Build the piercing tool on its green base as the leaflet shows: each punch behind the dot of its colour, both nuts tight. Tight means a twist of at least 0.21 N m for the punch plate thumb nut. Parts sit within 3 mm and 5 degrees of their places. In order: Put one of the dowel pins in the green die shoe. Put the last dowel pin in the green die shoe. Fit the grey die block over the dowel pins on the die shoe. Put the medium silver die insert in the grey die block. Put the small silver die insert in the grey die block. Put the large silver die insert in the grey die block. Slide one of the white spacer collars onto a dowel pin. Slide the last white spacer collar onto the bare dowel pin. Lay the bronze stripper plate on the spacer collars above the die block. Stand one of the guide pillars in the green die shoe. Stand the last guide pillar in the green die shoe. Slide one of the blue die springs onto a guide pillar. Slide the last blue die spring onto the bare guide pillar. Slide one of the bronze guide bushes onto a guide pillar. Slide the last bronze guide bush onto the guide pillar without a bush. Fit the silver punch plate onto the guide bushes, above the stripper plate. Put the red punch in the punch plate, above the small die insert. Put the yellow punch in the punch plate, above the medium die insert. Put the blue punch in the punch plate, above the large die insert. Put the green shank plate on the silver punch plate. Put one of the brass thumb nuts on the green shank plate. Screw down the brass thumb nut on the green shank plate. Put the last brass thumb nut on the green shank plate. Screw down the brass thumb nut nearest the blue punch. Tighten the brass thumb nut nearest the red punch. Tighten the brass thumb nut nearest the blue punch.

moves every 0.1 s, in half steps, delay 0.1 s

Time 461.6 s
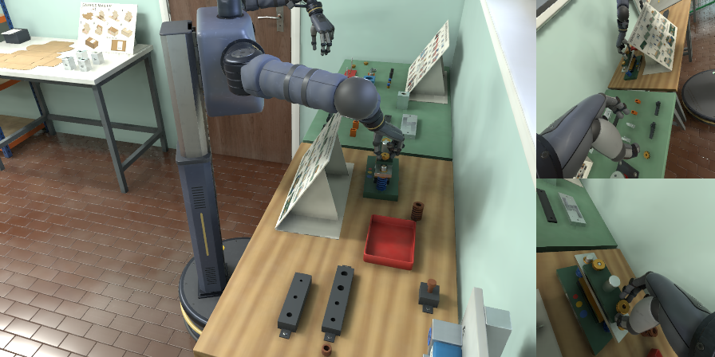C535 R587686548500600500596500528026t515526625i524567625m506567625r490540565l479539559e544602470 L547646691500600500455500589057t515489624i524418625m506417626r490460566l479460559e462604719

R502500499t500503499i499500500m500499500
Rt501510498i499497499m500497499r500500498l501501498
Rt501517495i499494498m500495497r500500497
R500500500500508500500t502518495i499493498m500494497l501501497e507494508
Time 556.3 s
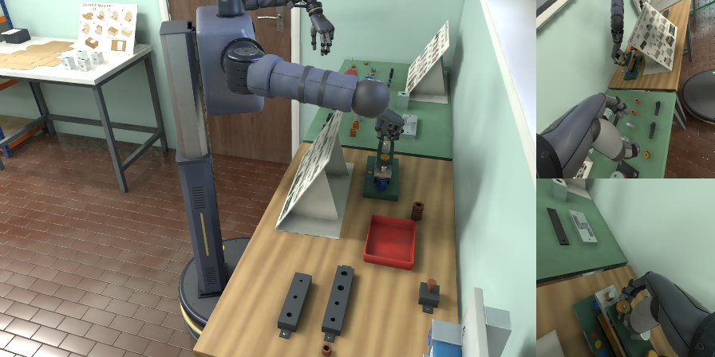C535 R593686573500600501596500527018t510530623i524563624m507565624r490543556l478542551e557611490 L547646691500600500455500589057t515489624i524418625m506417626r490460566l479460559e462604719

R502498499500504500500t513530488
hold
Rt514530487
Rt511523492i498491497m499488495
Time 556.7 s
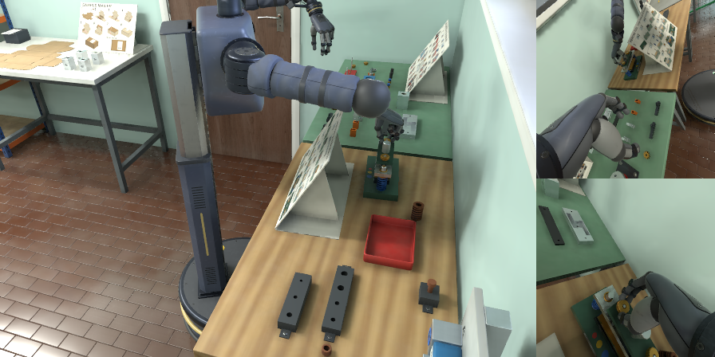C535 R593686573500600500597500524019t511530623i524563624m506565624r490543556l478542551e557611491 L547646691500600500455500589057t515489624i524418625m506417626r490460566l479460559e462604719

Rt504508498i499497499m500496498
Rt500499500i500501500m500501500
Rt500498500i500502500m500502500
Rt500498500i500504500m500503500
Rt500498499m500504500
R500500500m500501500
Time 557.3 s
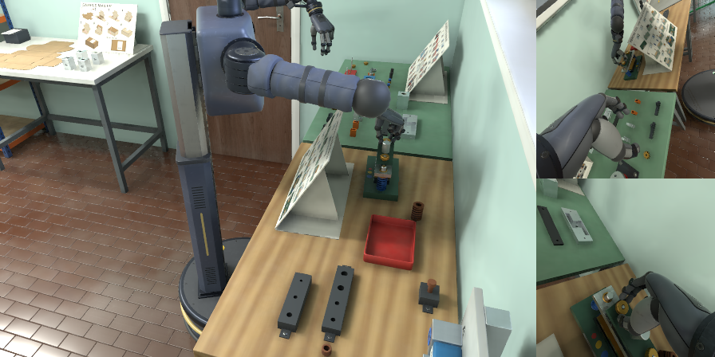C535 R594686573500600500597500523026t510526624i524566624m507568624r490543556l478542551e557611491 L547646691500600500455500589057t515489624i524418625m506417626r490460566l479460559e462604719

Ri500499500
Ri500499500
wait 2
R499482498
R498464492t502496501i500504500m500503500r500498504l500499504
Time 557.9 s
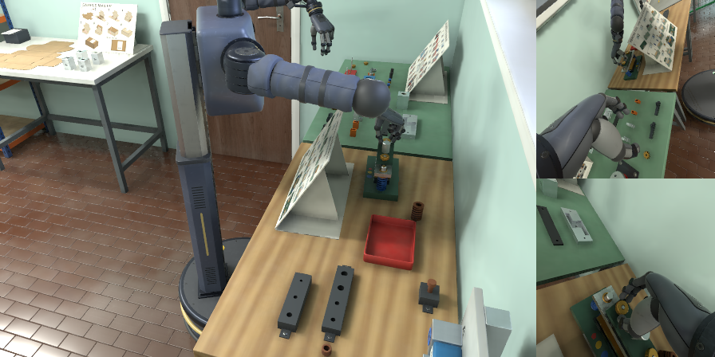C535 R594686573500600500597500523027t510525623i524566624m507568624r490543556l478542551e557611491 L547646691500600500455500589057t515489624i524418625m506417626r490460566l479460559e462604719

R492454469500502500500t504496502i500505501m500504501r500499503l500499503
R482454445500504500500i500505501r500498507l501498506e473466444
R477462423500506500500t503499501r500500504l500500503e462470428
R476476413501506502500r500500504l500500503e448482425
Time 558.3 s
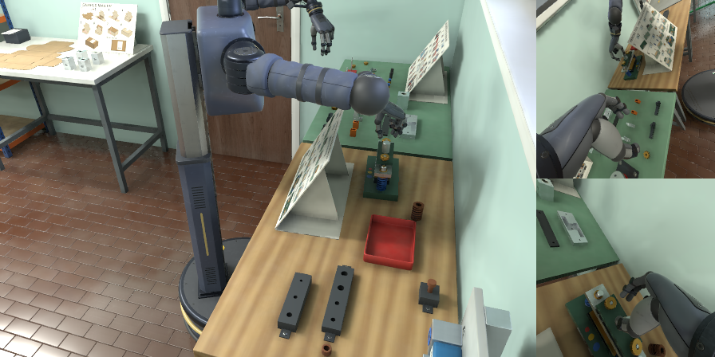C535 R593678568500600500598500522034t513522624i524570625m507571625r490542559l478541554e554606484 L547646691500600500455500589057t515489624i524418625m506417626r490460566l479460559e462604719

R478498421501506502500r500500502l500500502e450496432
R481516437r500500502
R490528463498502501500i500501500
R498530486r500500501l501500501
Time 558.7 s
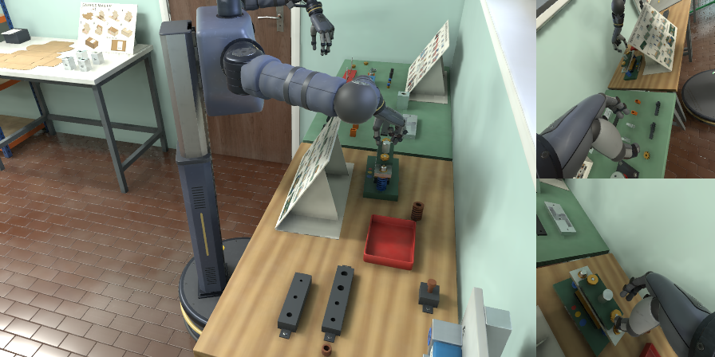C535 R587676550500600501598500518036t514521625i524572625m507572625r490541564l478540558e543605469 L547646691500600500455500589057t515489624i524418625m506417626r490460566l479460559e462604719

R500518500r500499501
R501506502
R500500500r500499501l500499501
hold
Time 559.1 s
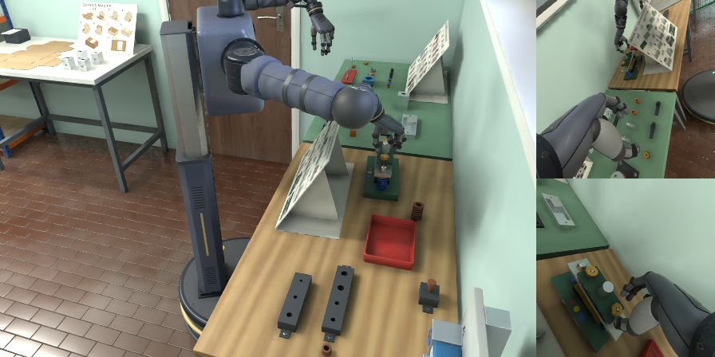C535 R587680548500600500599500517036t514521625i524572625m507572625r490540565l479540559e543607469 L548646691500600500455500589057t515489624i524418625m506417626r490460566l479460559e462604719

hold
R500500500
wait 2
R500512500
R500526500
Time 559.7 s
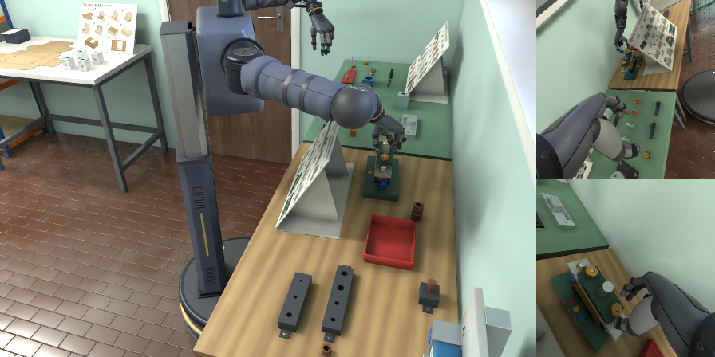C535 R587680548500600500599500517036t514521625i524572625m507572625r490540566l479539560e542607469 L547646691500600500455500589057t515489624i524418625m506417626r490460566l479460559e462604719

R500530500
R499526498
R499514498
R500506500
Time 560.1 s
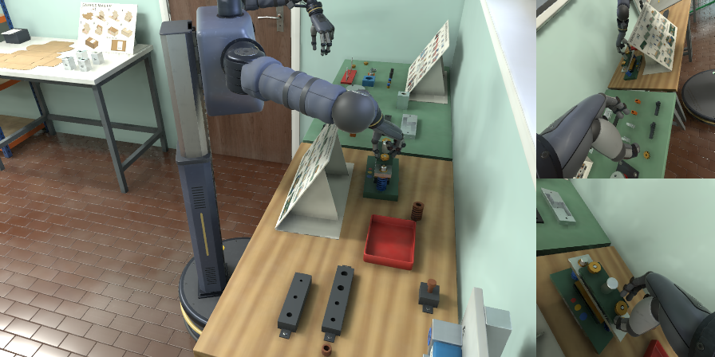C535 R587686548500600500599500517036t514521625i524572625m507572625r490540566l479539560e543610469 L547646691500600500455500589057t515489624i524418625m506417626r490460566l479460559e462604719

R500500500
Rt501505500i500496500m500496500
Rt501513500i500488500m500488500
Rm500488500
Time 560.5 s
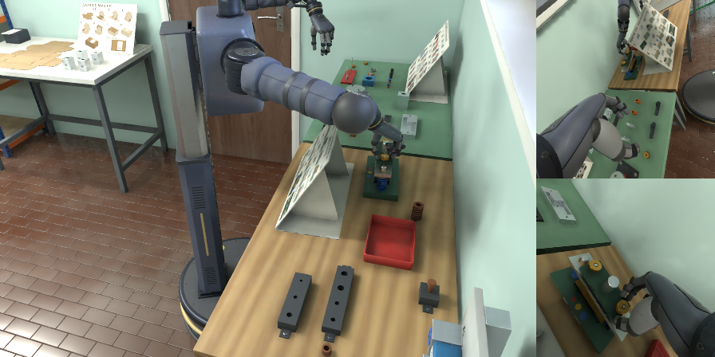C535 R587686548500600500599500517036t515521625i524572625m507572625r490540566l479539560e543610469 L547646691500600500455500589057t515489624i524418625m506417626r490460566l479460559e462604719

Rt500503500i500497500m500498500
Rt501509497i499500499m499498498r500500499l500500499
Rt502522492i498494497m499492495r500500497l501500497
Rt504533486i498487495m499486493
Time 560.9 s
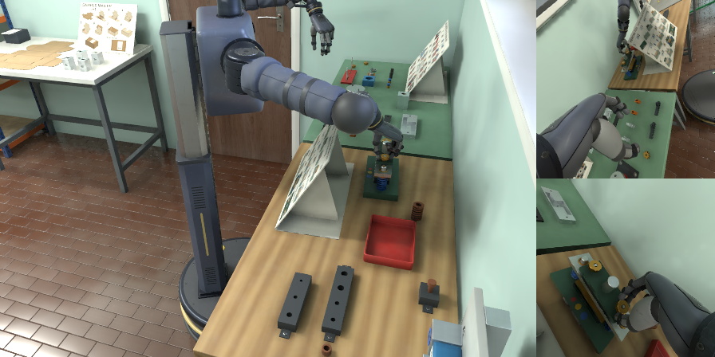C535 R587686548500600500599500517023t515527625i524565625m507565626r490540566l479539560e543610469 L547646691500600500455500589057t515489624i524418625m506417626r490460566l479460559e462604719

Rt504531487i498487495r500500497l501501497
R503498501502504499500t504532486i498485495m499483493r500500497l501501497
R504498501502522499500r500500497e514498517
R504498501500540500500r500500497l500500498
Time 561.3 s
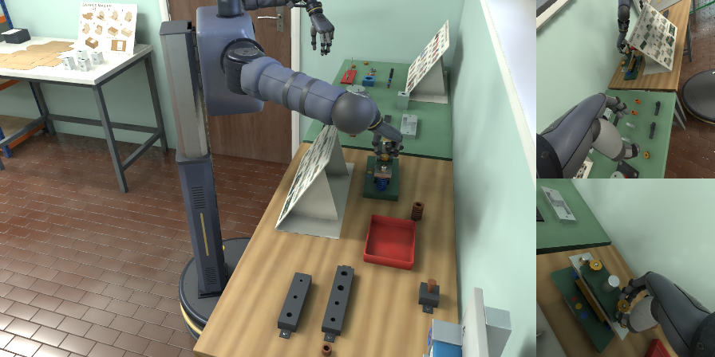C535 R586687548500600500599500516019t515530624i524563624m506565625r490540562l479540556e543610469 L547646691500600500455500589057t515489624i524418625m506417626r490460566l479460559e462604719

R504498499498550501500r500500497l500500498
R503498497498552501500
R501498496499552498500t508532486i497488496m500482492r500501498l500501498
R501498496499550498500
